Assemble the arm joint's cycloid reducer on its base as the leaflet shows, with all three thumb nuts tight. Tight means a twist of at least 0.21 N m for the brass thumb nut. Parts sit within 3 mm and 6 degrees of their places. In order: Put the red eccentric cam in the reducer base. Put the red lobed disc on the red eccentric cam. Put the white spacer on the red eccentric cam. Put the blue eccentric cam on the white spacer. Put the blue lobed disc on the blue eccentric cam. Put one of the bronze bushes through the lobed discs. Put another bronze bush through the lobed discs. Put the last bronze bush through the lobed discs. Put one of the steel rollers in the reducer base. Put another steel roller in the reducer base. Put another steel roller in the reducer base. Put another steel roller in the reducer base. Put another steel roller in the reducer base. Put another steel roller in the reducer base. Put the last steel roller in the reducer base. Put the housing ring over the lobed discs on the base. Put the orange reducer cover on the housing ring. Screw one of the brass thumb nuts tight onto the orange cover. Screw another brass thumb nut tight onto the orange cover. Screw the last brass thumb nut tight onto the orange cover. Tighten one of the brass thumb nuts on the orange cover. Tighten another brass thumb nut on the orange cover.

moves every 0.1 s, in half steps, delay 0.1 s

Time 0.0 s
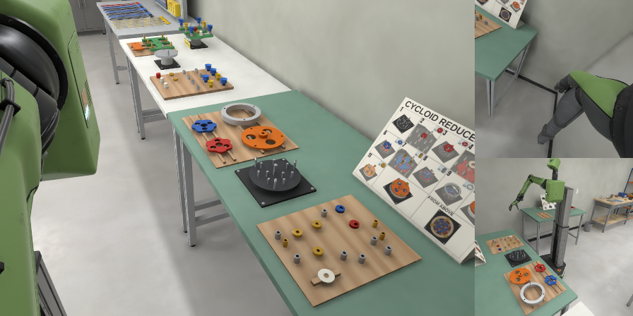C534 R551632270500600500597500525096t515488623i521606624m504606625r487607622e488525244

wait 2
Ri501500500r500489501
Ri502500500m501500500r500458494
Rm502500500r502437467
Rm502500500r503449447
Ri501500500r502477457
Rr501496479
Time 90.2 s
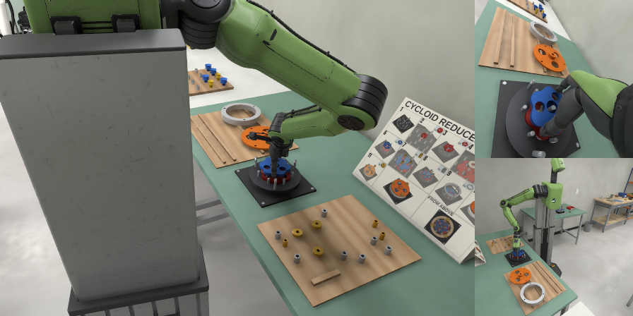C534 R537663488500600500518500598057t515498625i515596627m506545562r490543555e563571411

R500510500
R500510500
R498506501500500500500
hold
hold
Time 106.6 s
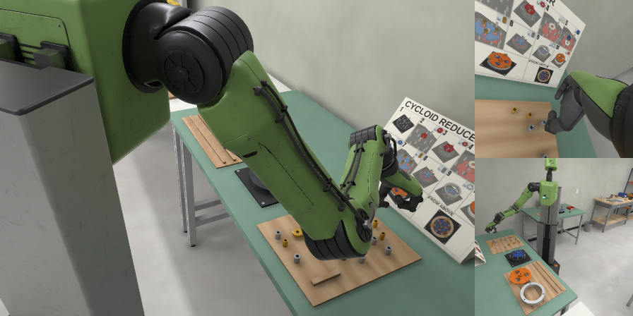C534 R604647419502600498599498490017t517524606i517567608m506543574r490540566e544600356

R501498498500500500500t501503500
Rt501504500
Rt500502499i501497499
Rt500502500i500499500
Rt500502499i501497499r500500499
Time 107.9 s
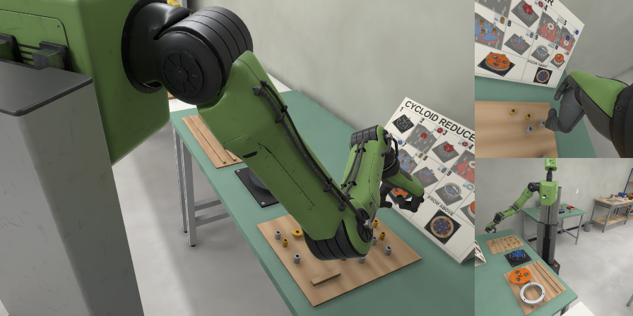C534 R605646419503600498599497490011t517528607i518566608m506543574r490540566e545600355

R498530501e500530500
R498544501e500540500
R500552500e498544501
R500550500e498544501
R498546501e500544500
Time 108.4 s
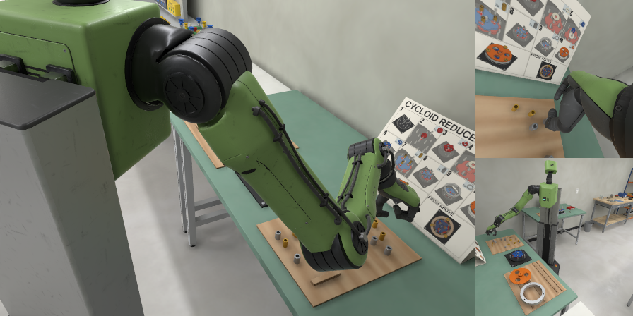C534 R605657418502600498599498490011t517528607i518566608m506543574r490540566e544611355

R498542501e500542500
R500542500e500542500
R501538502e502542499
R501526502e502536501
Re500518500
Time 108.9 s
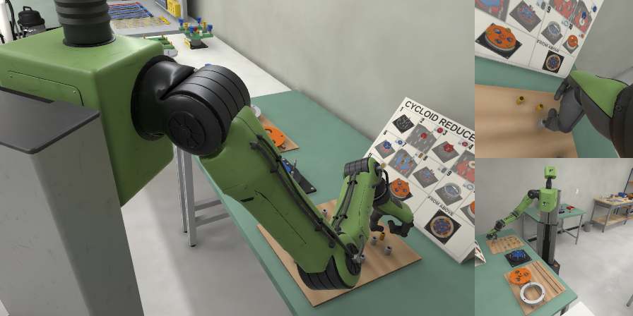C534 R605669418502600498599498490011t517528607i518566608m506543574r490540566e545623355

hold
hold
R499502498
hold
hold
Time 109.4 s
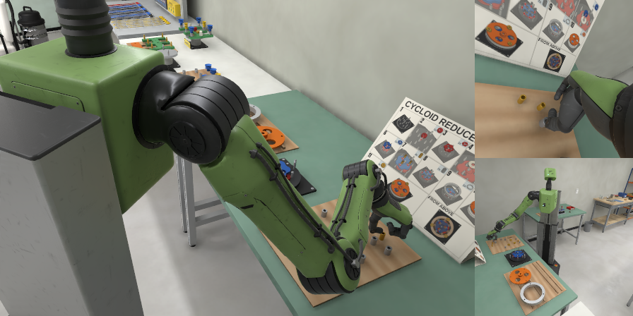C534 R605669418503600498599497490011t517528607i518566608m506543574r490540566e545623355

hold
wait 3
R499504509500498500500
R498508515502494501500
R499516517502494501500
R500522515502494501500
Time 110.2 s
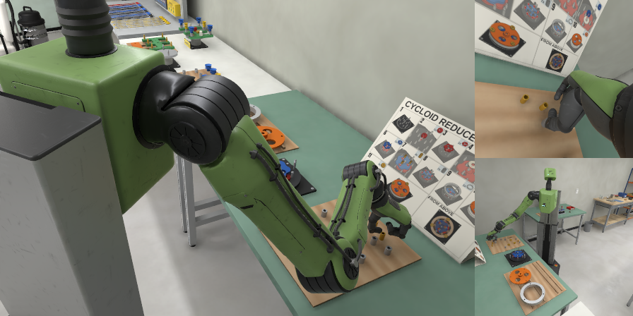C534 R605671421502600499600498492011t517528607i518566608m506543574r490540566e544624357

R501524510502496501500
R501522504501498502500t500505500i500495500
R500512500
Ri500494500
Rt500502500i501494500
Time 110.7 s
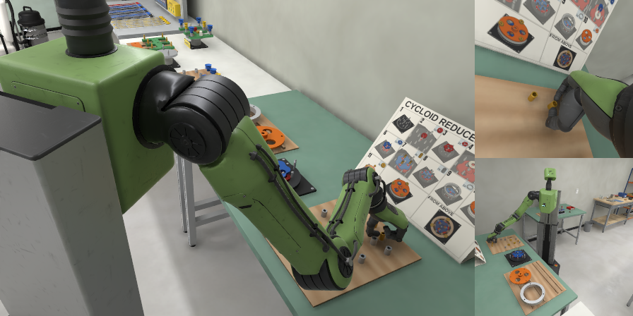C534 R605676422500600500600500495005t517532607i518562608m506543574r490540566e543625358

R500500500i501494500
Rt500502499i501494499
Rt500500498i500498498
Rt501503497i501497497m500500497r500500497
Rt501503498
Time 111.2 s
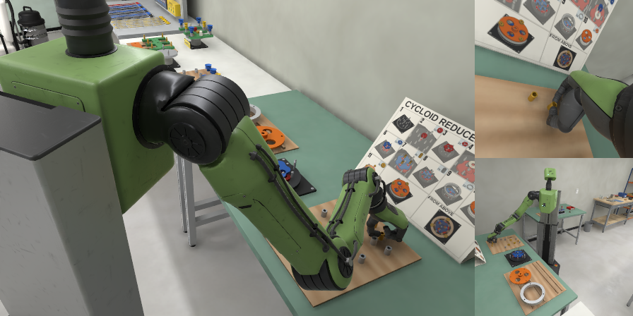C534 R605676422500600500600500495003t517532606i519557608m506543574r490540566e543625358

Rt501504499i501496499m500500497r500500497
R498498501m500500497r500500497
R498484501499502498500t500502499m500500497
R499468502i500495498m500500497r500500497
R492458509497498497500
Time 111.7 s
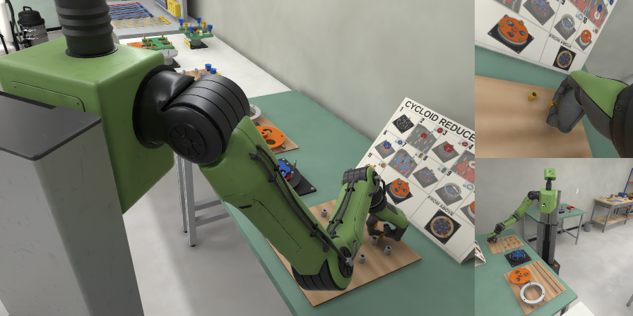C534 R605673422501600500600499494001t518534606i519557609m506543569r490540561e544624358

R479456519498490499500m500500497r500501497
R452460540496476501500
R426466560495462506500
R414474573495454506500i501495497m500501498r499501499
R408480576498450507500
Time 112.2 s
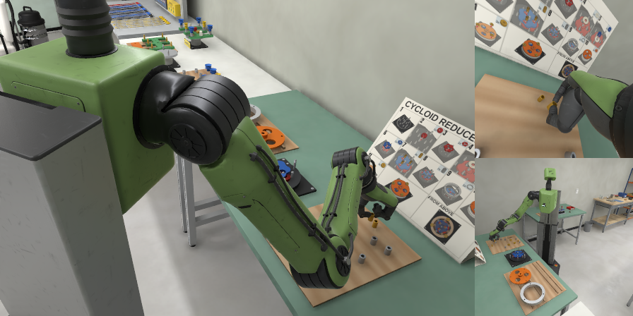C534 R593662432500600497599501516001t518534606i518557609m507543565r490541558e539627363

R407484579500450506500
R407488579501450504500
R405492577501450504500
R405492577503450503500
R405496577503452503500
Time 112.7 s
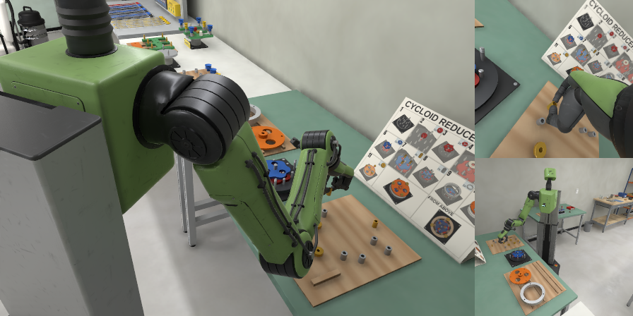C534 R567659453498600496580504560002t518534606i518557608m506544564r489542557e524634376

R405498577502452501500
R405500579504452501500
R406504577504454501500
R409510572506458498500
R419516563506462498500
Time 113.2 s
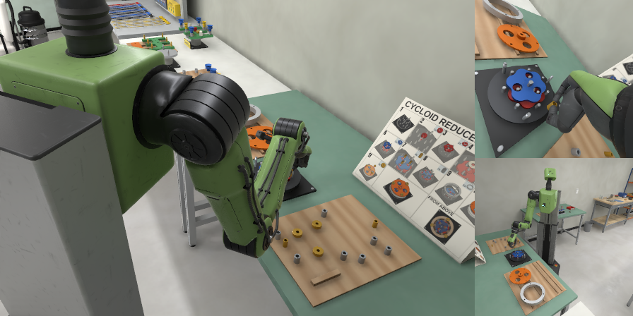C534 R542659475499600498546502589002t518534606i518557608m506544564r489542557e505636391

R441520545504474499500
R463520528502484499500
R481514512
hold
hold
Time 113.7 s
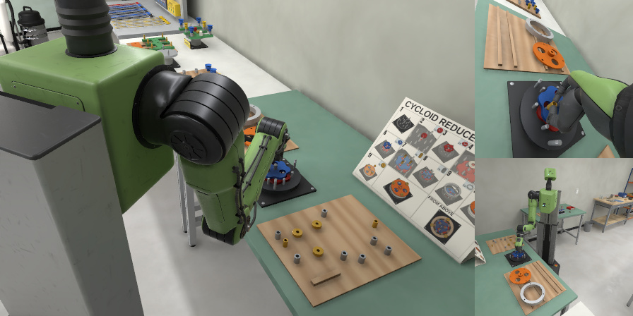C534 R531663484500600500529500596002t518534606i518557608m506544564r489542557e499635395

hold
hold
R500500500500500500500
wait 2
R501506502
R501510504t499502499i501495497
R502512501
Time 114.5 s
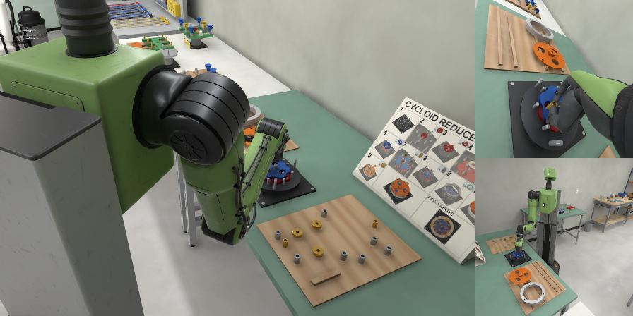C534 R531664484500600500529500596002t518534606i518557608m506544564r489542557e499635395

R502512499
R499508498
hold
hold
hold
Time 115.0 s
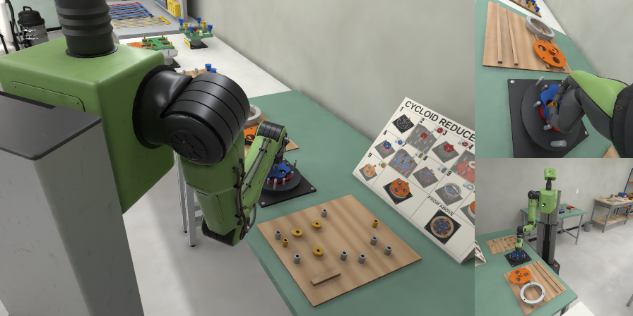C534 R531666484500600500529500596002t518534606i518557608m506544564r489542557e499635395

hold
R500504500
R500508500t500501499i501496497
R499506498t500501500i500499499
Rt500499500i500501500
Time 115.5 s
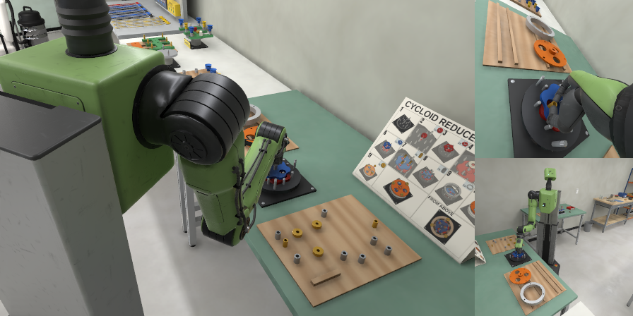C534 R531667484500600500529500596002t518534606i518557608m506544564r489542557e499635395

Rt500498500i500502500
Rt500496500i500503500
Rt500496500i500504500
Ri499505500m500500502r500500501
Rt500501500i499503500m500499505r500499505
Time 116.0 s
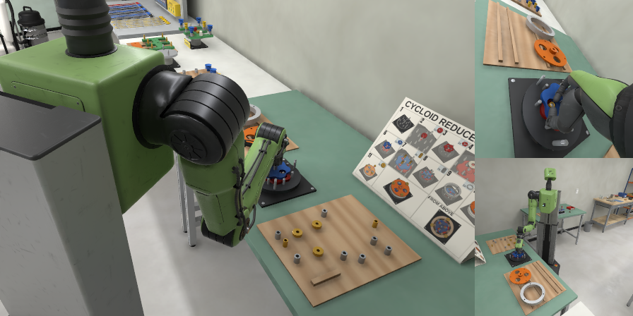C534 R531667484500600500529500596008t518529607i518561608m506544564r489542557e499635394

R500496500t500501500m500499507
R500480500m500500506r500499505
R500462500t500498500i500503500m500500505r501499504
R500456500m500500502
R500460500502500499500m500500502r500500502
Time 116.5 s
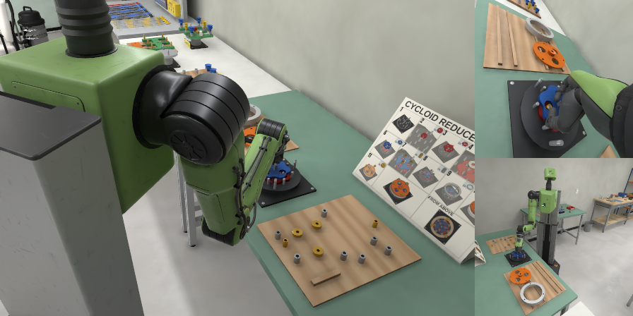C534 R531661484500600501529499596010t518529607i518565608m507543573r490540564e499635396

R500476500r500500501
hold
R498498501
hold
hold
R500500500
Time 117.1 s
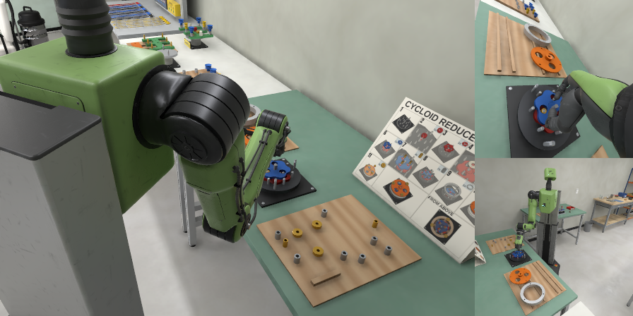C534 R531657484500600501529499596012t518528607i518567608m507544574r490540566e499635397

hold
hold
R501500502
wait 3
B500500501
B500500506
B501500514
B501500521
R499502502 B500500527
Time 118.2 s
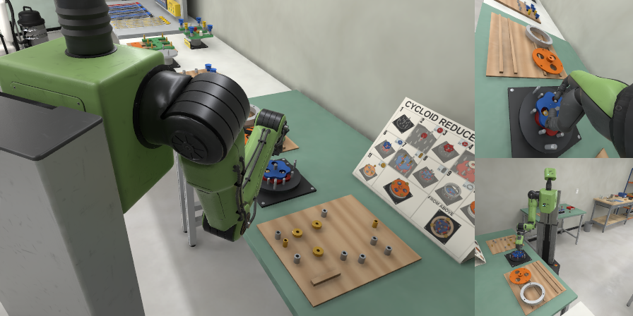C534 R528657486500600502526498597012t518528607i518567608m507544574r490540566e498634399

B500500534
R498500501500500500500 B500500541
B499500546
B499500552
B500500558
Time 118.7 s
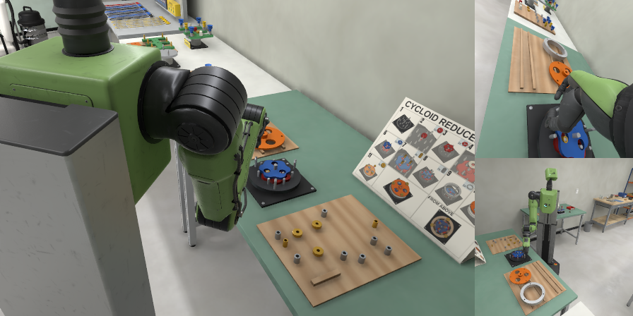C534 R509657497500600501511499599012t518528607i518567608m507544574r490540566e492634407

R498498501 B500500562
B499500566
B499500571
B499500575
B499500577
